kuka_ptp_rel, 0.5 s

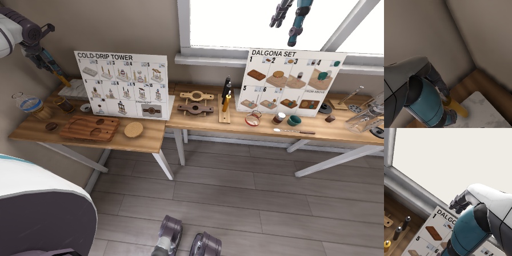R joints 118 38 -61 103 68 -88 40, 781 -78 383, -1 1 -100, 94 34 0, 119, tips 21 -14 152, 30 130 154, 6 130 155. L joints -2 95 20 72 61 -73 88, 561 962 135, 2 -1 -100, 8 -100 1, 17, tips 21 -32 153, 23 -84 154, 9 -55 90. Torso joints 374. Base. Camera 220 25 551, 52 19 -83, 35 -94 0

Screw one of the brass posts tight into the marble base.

R: PTP_REL {A1 0.14, A2 0.03, A3 0.07, A4 0.25, A5 0.03, A6 -0.17, A7 0.18}
L: PTP_REL {A1 -15.51, A2 13.26, A3 -0.74, A4 -11.79, A5 21.04, A6 -6.93, A7 21.64}
L: GRIP(16.6)
L: SET_middle({middle_x 0.0, middle_y 0.7, middle_z 1.9})
